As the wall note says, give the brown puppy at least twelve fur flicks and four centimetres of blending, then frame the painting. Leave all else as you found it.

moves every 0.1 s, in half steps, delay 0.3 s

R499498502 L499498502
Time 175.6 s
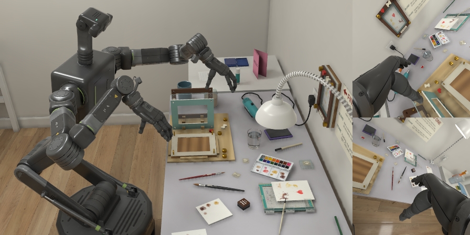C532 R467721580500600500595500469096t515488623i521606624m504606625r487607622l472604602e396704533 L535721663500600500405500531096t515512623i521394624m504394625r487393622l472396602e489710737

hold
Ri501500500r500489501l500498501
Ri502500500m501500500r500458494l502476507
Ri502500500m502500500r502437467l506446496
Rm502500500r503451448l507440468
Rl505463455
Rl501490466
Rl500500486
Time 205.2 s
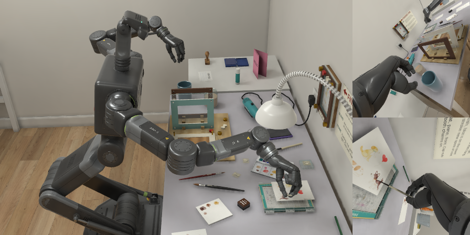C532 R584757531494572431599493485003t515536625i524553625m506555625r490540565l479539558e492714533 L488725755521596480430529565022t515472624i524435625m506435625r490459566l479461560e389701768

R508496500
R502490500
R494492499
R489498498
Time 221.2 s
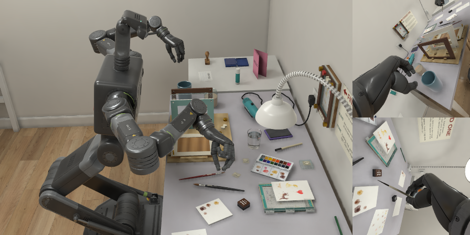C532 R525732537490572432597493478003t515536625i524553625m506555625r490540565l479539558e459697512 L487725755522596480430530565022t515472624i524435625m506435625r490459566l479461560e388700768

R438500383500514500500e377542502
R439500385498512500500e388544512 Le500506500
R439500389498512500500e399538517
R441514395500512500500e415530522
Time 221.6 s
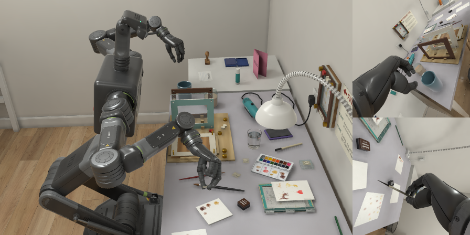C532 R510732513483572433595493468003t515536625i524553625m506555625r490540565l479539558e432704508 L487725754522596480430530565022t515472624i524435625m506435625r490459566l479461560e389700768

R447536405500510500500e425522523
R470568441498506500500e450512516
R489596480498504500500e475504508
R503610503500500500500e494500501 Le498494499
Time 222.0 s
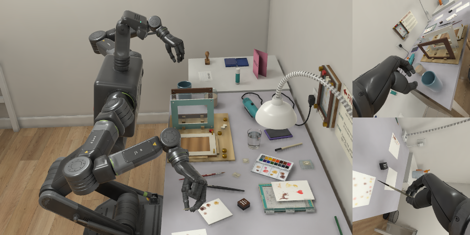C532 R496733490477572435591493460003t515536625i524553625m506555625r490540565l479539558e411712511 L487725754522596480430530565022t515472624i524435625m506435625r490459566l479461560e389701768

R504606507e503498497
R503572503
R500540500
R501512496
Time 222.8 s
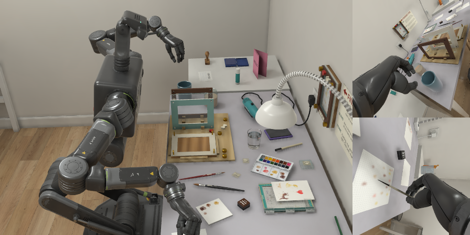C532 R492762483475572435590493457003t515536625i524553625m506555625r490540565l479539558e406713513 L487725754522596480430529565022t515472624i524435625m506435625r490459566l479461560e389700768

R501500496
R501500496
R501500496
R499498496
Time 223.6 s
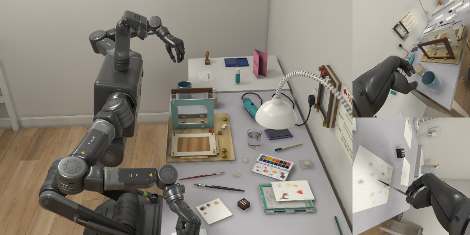C532 R491762481475572435590493457003t515536625i524553625m506555625r490540565l479539558e405713513 L487725754522596480430529565022t515472624i524435625m506435625r490459566l479461560e389700768

hold
hold
hold
hold
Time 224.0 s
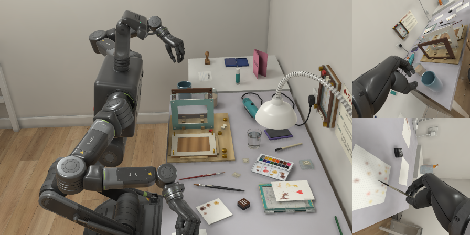C532 R491760480475572435590493457003t515536625i524553625m506555625r490540565l479539558e404713513 L487725754522596480430529565022t515472624i524435625m506435625r490459566l479461560e389700768

hold
hold
hold
R504448501
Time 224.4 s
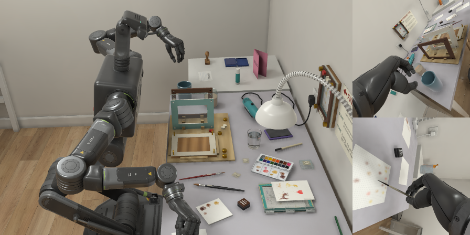C532 R491760480475572435590493457003t515536625i524553625m506555625r490540565l479539558e404713513 L487725754522596480430529565022t515472624i524435625m506435625r490459566l479461560e389700768

R504396501e496508501
R512372507e511506495
R526384515500498500500e536496486
R561422535500494500500
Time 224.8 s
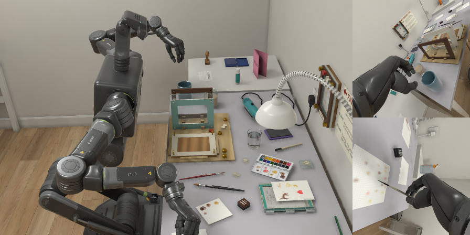C532 R491756480475572435590493457003t515536625i524553625m506555625r490540565l479539558e404713514 L487725754522596480430529565022t515472624i524435625m506435625r490459566l479461560e389700768

R594464552500492500500
R610488561498492500500
R613498562498492500500
R611500563500490500500
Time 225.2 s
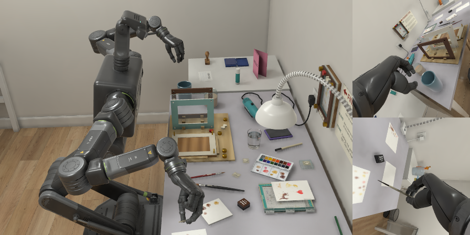C532 R497734484477572435591493459003t515536625i524553625m506555625r490540565l479539558e411712511 L487725754522596480430529565022t515472624i524435625m506435625r490459566l479461560e389700768

R611500563500490500500
R611498565500490500500
R613498564500490500500e612470521
R613500564500488500500e610468532
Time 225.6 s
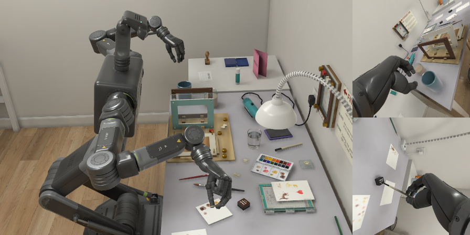C532 R521732496480572433593493465003t515536625i524553625m506555625r490540565l479539558e435704508 L487725754522596480430529565022t515472624i524435625m506435625r490459566l479461560e389700768

R613498562500488498500e608472541
R611500563500490498500
R611500563500490500500
R609498563500490500500
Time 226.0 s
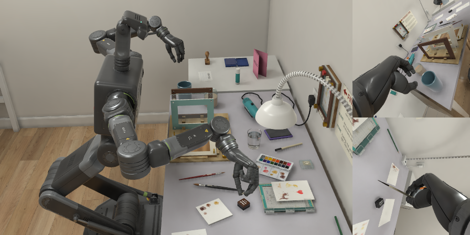C532 R541732508484572432595493471003t515536625i524553625m506555625r490540565l479539558e459697512 L487725754522596480430529565022t515472624i524435625m506435625r490459566l479461560e388700768

R609502561501488498500
R599522555501490498500e576502564
R582546545500492500500e565512561
R549576528e538526539
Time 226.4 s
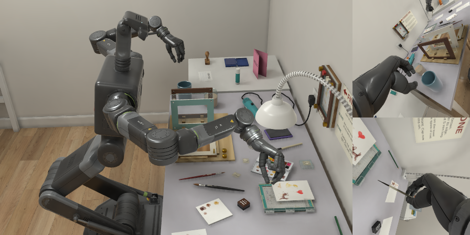C532 R568732522489572431597494478003t515536625i524553625m506555625r490540565l479539558e480694523 L487725755522596480430529565022t515472624i524435625m506435625r490459566l479461560e389701768

R518598508500496498500
R501590496
R497568495
R498534499
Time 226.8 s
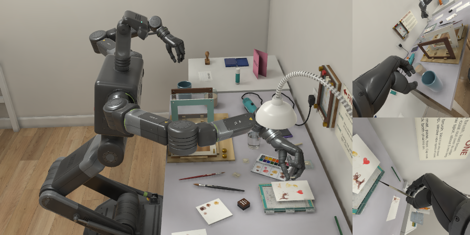C532 R586741532493572431598494484003t515536625i524553625m506555625r490540564l479539558e494697535 L488725755521596480430529565022t515472624i524435625m506435625r490459566l479461560e388700768

R498512500
R500500498
hold
hold
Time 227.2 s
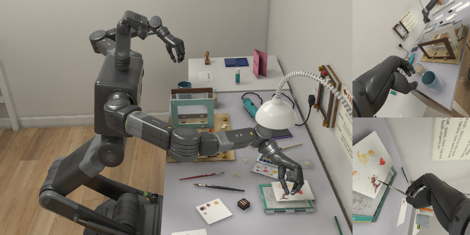C532 R586756532494572431599493485003t515536625i524553625m506555625r490540564l479539558e495704535 L488725754521596480430529565022t515472624i524435625m506435625r490459566l479461560e389700768

hold
hold
hold
hold
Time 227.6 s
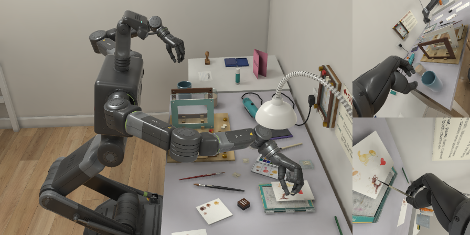C532 R586756532495572431599493485003t515536625i524553625m506555625r490540564l479539558e495704535 L488725755521596480430529565022t515472624i524435625m506435625r490459566l479461560e389700768

hold
R498496499
hold
R498498499
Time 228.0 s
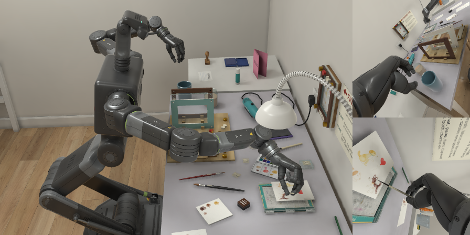C532 R586756532494572431599493485003t515536625i524553625m506555625r490540564l479539558e495704535 L488725755521596480430529565022t515472624i524435625m506435625r490459566l479461560e389700768

hold
hold
hold
hold
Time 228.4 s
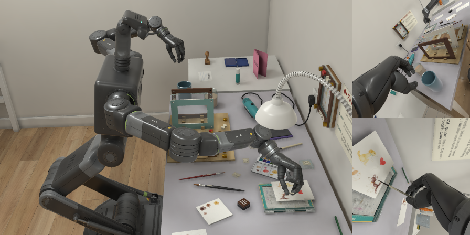C532 R586756532495572431599493485003t515536625i524553625m506555625r490540564l479539558e495703535 L488725755521596480430529565022t515472624i524435625m506435625r490459566l479461560e389700768

hold
R502506501
R505512503
R504512501
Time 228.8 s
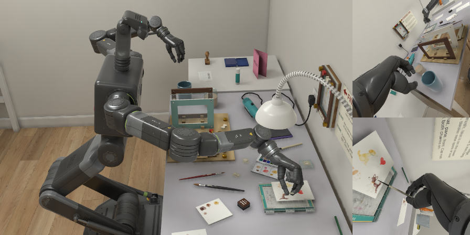C532 R585756532495572431599493485003t515536625i524553625m506555625r490540564l479539558e495704535 L488725755521596480430529565022t515472624i524435625m506435625r490459566l479461560e389700768

R501508496
R497504495
R493502497
R492500500
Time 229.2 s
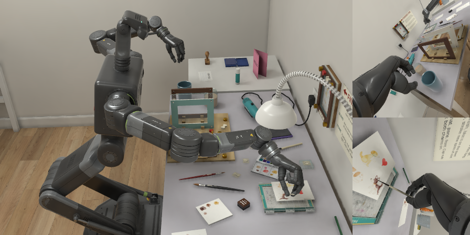C532 R586758532494572431599493485003t515536625i524553625m506555625r490540564l479539558e496705536 L488725755521596480430529565022t515472624i524435625m506435625r490459566l479461560e389700768

R492500500
R491498498
R491498498
R496492499
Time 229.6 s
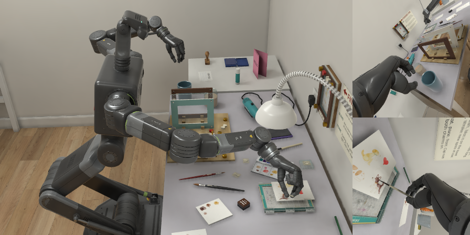C532 R585759532495572431599493485003t515536625i524553625m506555625r490540564l479539558e495705535 L488725755521596480430529565022t515472624i524435625m506435625r490459566l479461560e389700768

R500490500
R508492500
R512498499
R509504496
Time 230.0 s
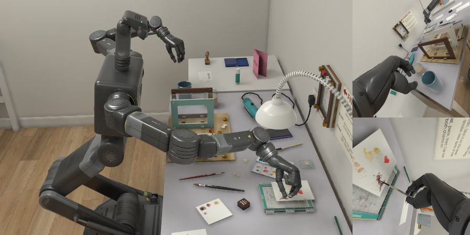C532 R584758532494572431599493485003t515536625i524553625m506555625r490540564l479539558e494705534 L487725755521596480430529565022t515472624i524435625m506435625r490459566l479461560e389700768

R502508491
R497506495
R493500497
R494498499
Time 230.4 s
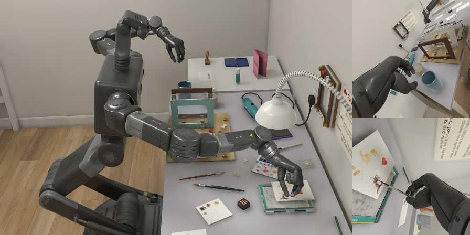C532 R586758531494572431599493485003t515536625i524553625m506555625r490540564l479539558e495705535 L488725755521596480430529565022t515472624i524435625m506435625r490459566l479461560e389700768

R494496499
R496494499
R498490499e500488500
R496492499
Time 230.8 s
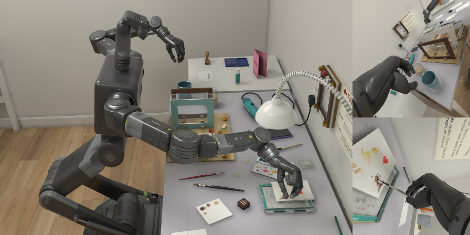C532 R585759531495572431599493485003t515536625i524553625m506555625r490540564l479539558e494705535 L488725755521596480430529565022t515472624i524435625m506435625r490459566l479461560e389700768

R493498497
R492506494
R496508493
R500504492
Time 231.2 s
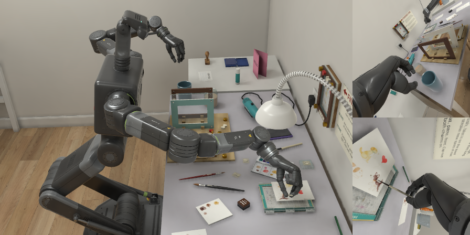C532 R584757531495572431599493485003t515536625i524553625m506555625r490540564l479539558e494703534 L488725755522596480430529565022t515472624i524435625m506435625r490459566l479461560e388700768

R500500492
R500498492
R500498492
R500498492
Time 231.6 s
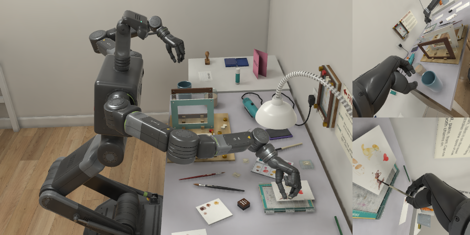C532 R583759530495572431599493485003t515536625i524553625m506555625r490540564l479539558e493704534 L487725755521596480430529565022t515472624i524435625m506435625r490459566l479461560e388700768

R500500492
R500500492
R500498492
R499492496
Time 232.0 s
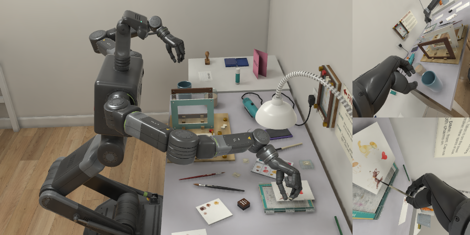C532 R584758528494572431599493485003t515536625i524553625m506555625r490540564l479539558e493704533 L488725755521596480430529565022t515472624i524435625m506435625r490459566l479461560e388700768

R499488502
R494490510
R493496516
R495500513
